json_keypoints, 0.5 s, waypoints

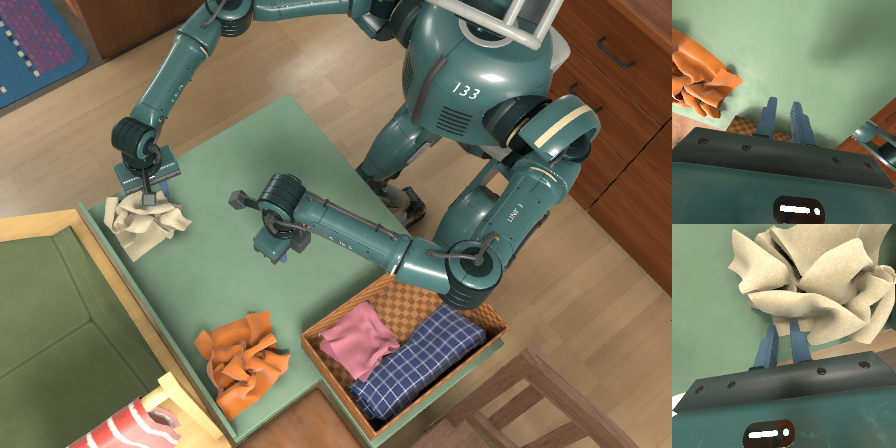R 612 -244 13, 0 0 -100, 98 -18 0, 18. L 496 52 119, -1 0 -100, -96 -26 1, 20. Base. Camera 734 437 1212, -28 -31 -91, -79 61 4
{"right": {"points": [611.2, -244.0, 133.2, 593.0, -240.6, 13.2, 630.2, -247.3, 13.3]}, "left": {"points": [496.6, 52.1, 239.0, 476.3, 46.6, 119.2, 515.4, 57.4, 118.9]}, "base": [0.0, 0.0, 0.000]}

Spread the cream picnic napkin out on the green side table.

{"right": {"points": [611.9, -244.4, 129.2, 595.0, -241.4, 9.3, 627.3, -247.2, 9.1]}, "left": {"points": [496.9, 52.0, 238.7, 476.6, 46.5, 118.9, 515.7, 57.2, 118.6]}}
